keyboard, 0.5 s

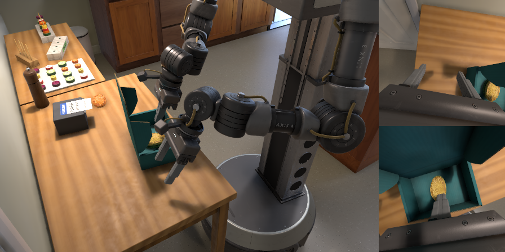R -113 614 759, -33 94 -11, -30 1 96, 0. L -77 591 526, -48 86 -18, -35 0 93, 76. Base. Camera 707, -1 65 76, 100 2 0

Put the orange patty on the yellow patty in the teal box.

R> a17 f39 s13 i1 q11 z40
